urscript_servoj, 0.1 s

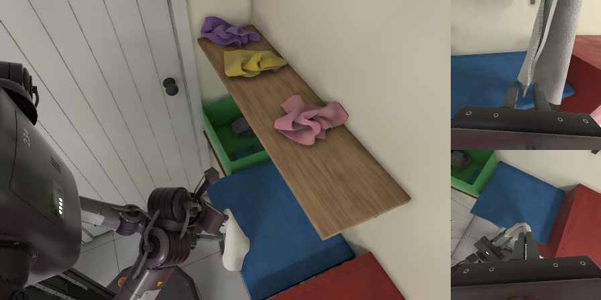R joints -6 11 -26 131 -29 -93 28, 413 -66 1125, 49 9 -87, 45 -88 17, 3. L joints -27 -7 -18 81 -4 13 -17, 409 -15 903, 88 -36 -30, -38 -93 0, 26. Torso joints 944. Base. Camera 335 -364 1800, 20 58 -79, 93 -38 -5
servoj([-0.0989, 0.1993, -0.4479, 2.2935, -0.5129, -1.6272, 0.4886]) # right
rq_move(248) # right
servoj([-0.4682, -0.1186, -0.3200, 1.4218, -0.0627, 0.2347, -0.2905]) # left
rq_move(195) # left
set_torso([0.944])
set_base([0.000, 0.000, 0.0000])

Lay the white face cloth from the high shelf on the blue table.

servoj([-0.0993, 0.1997, -0.4482, 2.2944, -0.5136, -1.6272, 0.4877]) # right
rq_move(254) # right
servoj([-0.4577, -0.1215, -0.3181, 1.4099, -0.0629, 0.2360, -0.2892]) # left
set_base([0.000, 0.000, -0.0003])
